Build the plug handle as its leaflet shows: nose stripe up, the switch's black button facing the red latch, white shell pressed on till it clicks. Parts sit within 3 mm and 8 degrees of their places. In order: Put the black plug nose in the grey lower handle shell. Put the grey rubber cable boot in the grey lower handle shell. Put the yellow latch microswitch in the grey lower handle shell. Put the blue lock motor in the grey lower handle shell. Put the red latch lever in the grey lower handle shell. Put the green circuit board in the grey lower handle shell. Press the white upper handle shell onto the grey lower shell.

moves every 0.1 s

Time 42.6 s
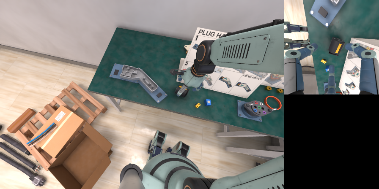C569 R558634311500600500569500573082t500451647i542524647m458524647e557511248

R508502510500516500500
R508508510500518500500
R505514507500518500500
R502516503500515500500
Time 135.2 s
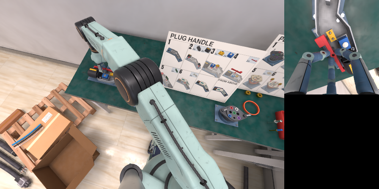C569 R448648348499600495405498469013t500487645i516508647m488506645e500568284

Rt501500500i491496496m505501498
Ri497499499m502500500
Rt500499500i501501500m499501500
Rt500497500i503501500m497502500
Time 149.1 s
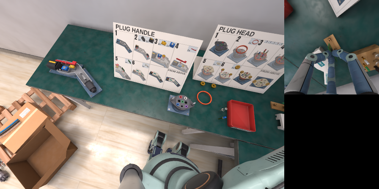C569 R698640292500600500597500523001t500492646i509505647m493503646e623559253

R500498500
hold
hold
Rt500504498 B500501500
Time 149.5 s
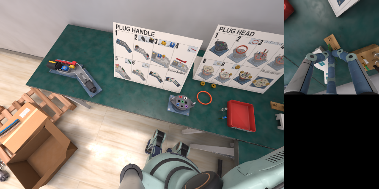C569 R698639292500600500597500523001t500492646i508505647m493503646e623559253

B498506500
B496513500
B494520501
B492526501
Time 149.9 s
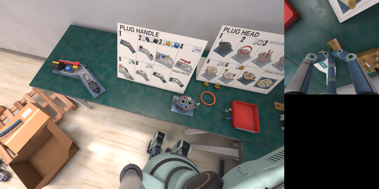C569 R698639292500600500597500523001t500492646i508505647m493503646e624559252

B491530501
B491532501
B491530502
B492527501
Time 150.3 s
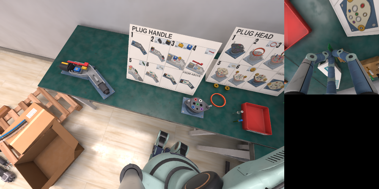C569 R698639292500600500597500523001t500492646i508505647m493503646e624559252

B493523501
B495517501
B497509500
hold
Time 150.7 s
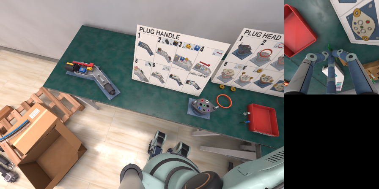C569 R699638292500600500597500523001t500492646i508505647m493503646e623559253

hold
hold
hold
hold
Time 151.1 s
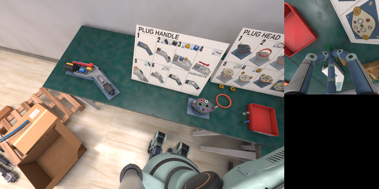C569 R698639292500600500597500523001t500492646i508505647m493503646e623559253

R495494501
R488488502
R472488505
R456492507500500501500
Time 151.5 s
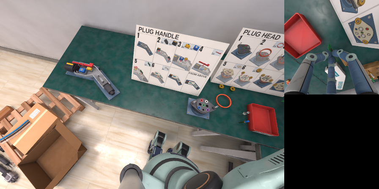C569 R690635293500600500597500523001t500492646i508505647m493503646e618551253

R445494509
R441496509
R437499510500500501500
R435502510
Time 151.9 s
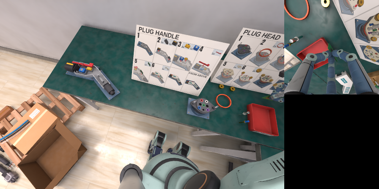C569 R667634297500600500597500523001t500492646i508505647m493503646e602533253

R436501510
R436499510501500502500
R436498510
R435498510
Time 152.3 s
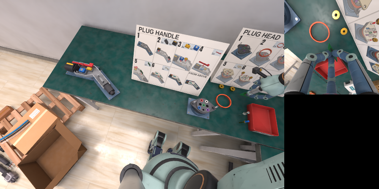C569 R639634301499600501597501523001t500492646i508505647m493503646e587522252

R435499511
R437500512500500502500
R435499512
R434498511
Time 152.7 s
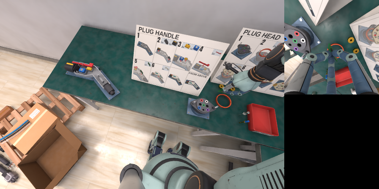C569 R607633306498600501597501523001t500492646i508505647m493503646e574515250

R433498512
R433499514501500502500
R435499514
R439499512500498502500
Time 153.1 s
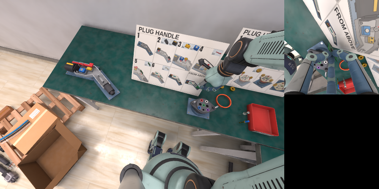C569 R578633312498600502597502523001t500492646i508505647m493503646e564512248

R438498511501490501500
R438499510501479501500
R438500510501471501500
R438500510502467501500
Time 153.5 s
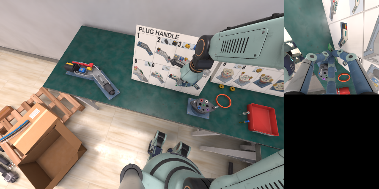C569 R551632316497600502584501554001t500492646i508505647m493503646e557512249

R437499511502465501500
R436499511502464501500
R434500511502464501500
R433500512502464500500
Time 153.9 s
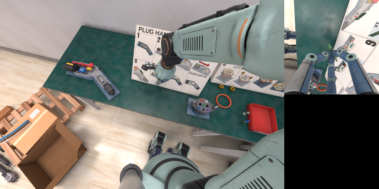C569 R527632319496600503551499586001t500492646i508505647m493503646e549513254

R434500512502464500500
R435500512502464501500
R435500513502464501500
R435501514502464500500
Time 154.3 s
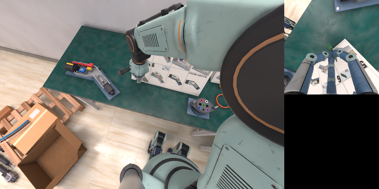C569 R495632325495600504492496600001t500492646i508505647m493503646e537519261

R436502513502464500500
R439503512503465500500
R438501511503465500500
R436499511503465500500
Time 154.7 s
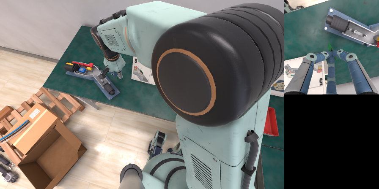C569 R467632330494600504443494582001t500492646i508505647m493503646e522528267

R439501510503469500500
R443504509502472500500
R453508507502473500500
R464511506503473500500
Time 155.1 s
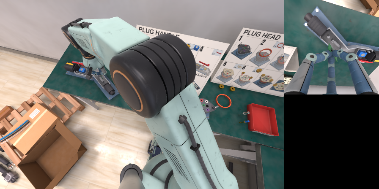C569 R444635333494600504413492549001t500492646i508505647m493503646e507541272

R480511503502478500500
R491509501502486500500
R497505501501493501500
hold
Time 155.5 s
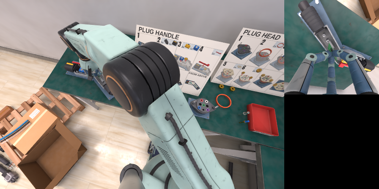C569 R440638334493600504406492532001t500492646i508505647m493503646e503546273

hold
hold
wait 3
R500503500500499499500
R499506501501499498500
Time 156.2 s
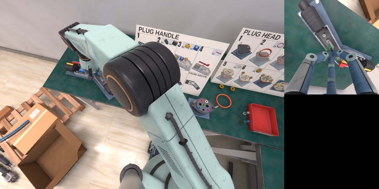C569 R440638334493600504406491532001t500492646i508505647m493503646e503546273

R499507501501500498500
R499507501500500498500
R499505501500499498500
R499505500
